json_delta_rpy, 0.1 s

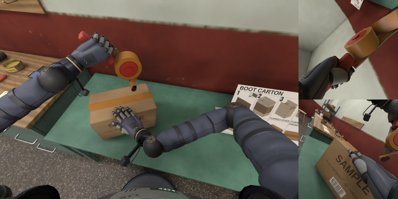R 377 113 908, 33 28 -90, 68 59 43, 29, tips 56 104 74, 27 143 97, 4 153 102, -18 145 97, -40 123 85. L 579 169 1238, 99 -7 8, 8 97 -23, 0, tips 39 -68 104, 21 -42 80, 6 -30 81, -8 -26 75, -18 -28 73. Base. Head 0 52. Camera 125 0 1461, 62 0 -79, 0 -100 0

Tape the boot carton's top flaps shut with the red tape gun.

{"right": {"grip": 0.15}, "left": {"position": {"x": 5.5, "y": -26.1, "z": 1.5}, "rotation": {"roll": 2.7, "pitch": 0.7, "yaw": 0.2}}}
